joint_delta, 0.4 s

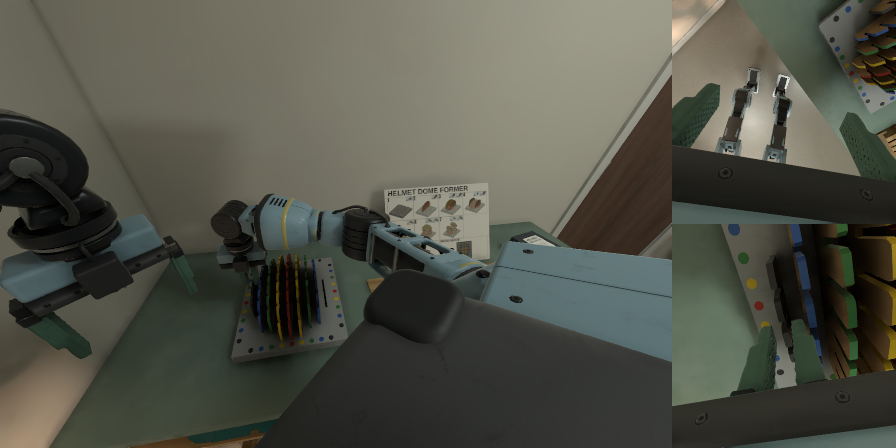R joints 87 30 -72 69 72 -92 76, 587 -236 130, 0 0 -100, -64 -77 0, 16. L joints 115 6 -78 86 -81 104 -98, 431 -31 358, 0 0 -100, 0 -100 0, 110. Torso joints 483. Base. Head -49 34. Camera 116 -66 624, 54 -62 -56, -75 -66 0

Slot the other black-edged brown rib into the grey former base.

R522572512608536453534500 L499499499499500500500500 B500500500
